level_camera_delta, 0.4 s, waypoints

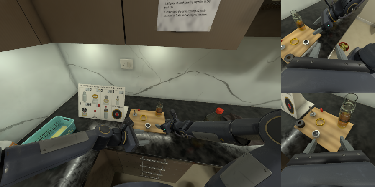R 151 566 414, -37 66 65, 87 0 50, 80. L 18 470 258, 75 58 32, 40 -2 -91, 52. Base. Camera 679, 0 59 81, 100 0 0

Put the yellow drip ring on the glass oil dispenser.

R387538609483470488500 L500500500500500500500 B500500500
